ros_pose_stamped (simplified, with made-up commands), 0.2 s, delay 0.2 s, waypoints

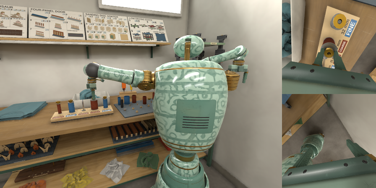R 318 -419 267, 0 0 -100, 0 -100 0, 110. L 298 677 136, -1 1 -100, -88 -47 0, 30. Base. Camera -737 209 445, 96 7 -26, 7 -100 -1
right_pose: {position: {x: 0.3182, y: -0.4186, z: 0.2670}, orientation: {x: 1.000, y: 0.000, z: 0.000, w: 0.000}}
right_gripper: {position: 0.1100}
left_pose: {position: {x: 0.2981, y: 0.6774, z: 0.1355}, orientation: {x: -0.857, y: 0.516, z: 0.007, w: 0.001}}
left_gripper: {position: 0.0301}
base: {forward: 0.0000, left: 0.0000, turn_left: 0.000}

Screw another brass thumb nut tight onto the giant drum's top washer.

right_pose: {position: {x: 0.3190, y: -0.4189, z: 0.2662}, orientation: {x: 1.000, y: 0.000, z: 0.000, w: 0.000}}
left_pose: {position: {x: 0.2995, y: 0.6776, z: 0.1372}, orientation: {x: -0.542, y: 0.840, z: 0.004, w: 0.000}}
left_gripper: {position: 0.0203}
base: {forward: 0.0002, left: -0.0002, turn_left: 0.000}
